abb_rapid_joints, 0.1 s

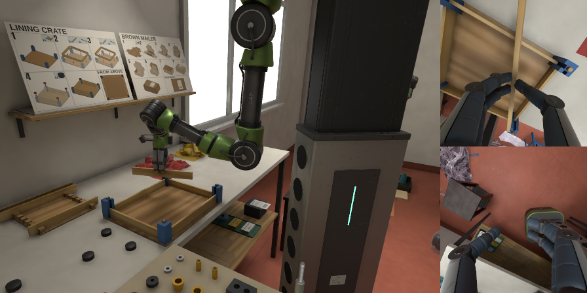R joints 50 0 135 32 -103 145, 356 -453 248, 3 0 -100, -100 -2 -3, 44, tips 0 -31 146, 12 30 146, -12 30 146. L joints 68 -6 120 37 -106 108, 254 513 131, -7 3 -100, 96 -28 -8, 1, tips 0 9 144, 12 -9 146, -12 -9 146. Torso joints 669. Base. Camera -772 428 553, 94 -13 -31, -13 -99 2
T_ROB_R: MoveAbsJ [50.0,-0.3,134.8,32.4,-103.0,145.3], vmax, fine, tool0;
T_ROB_R: g_MoveTo 43.6;
T_ROB_R: Set_thumb [0.0,-30.9,145.6];
T_ROB_R: Set_index [11.5,29.8,146.4];
T_ROB_R: Set_middle [-11.5,29.8,146.4];
T_ROB_L: MoveAbsJ [68.4,-5.6,119.7,37.2,-106.0,108.4], vmax, fine, tool0;
T_ROB_L: g_MoveTo 1.5;
T_ROB_L: Set_thumb [0.0,9.2,143.8];
T_ROB_L: Set_index [11.5,-9.3,146.0];
T_ROB_L: Set_middle [-11.5,-9.3,145.9];
Set_torso [668.9];
Set_base [0.0,0.0,0.0];

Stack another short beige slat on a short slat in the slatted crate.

T_ROB_R: MoveAbsJ [50.0,-0.2,134.8,32.4,-103.0,145.3], vmax, fine, tool0;
T_ROB_R: g_MoveTo 44.1;
T_ROB_R: Set_thumb [0.0,-31.1,145.9];
T_ROB_R: Set_index [11.5,30.4,146.9];
T_ROB_R: Set_middle [-11.5,30.4,146.9];
T_ROB_L: MoveAbsJ [58.9,-11.5,125.1,37.5,-108.5,104.6], vmax, fine, tool0;
T_ROB_L: g_MoveTo 0.0;
T_ROB_L: Set_thumb [0.0,-14.8,129.7];
T_ROB_L: Set_index [11.5,13.4,134.2];
T_ROB_L: Set_middle [-11.5,12.4,134.2];
Set_base [-0.1,0.1,0.0];
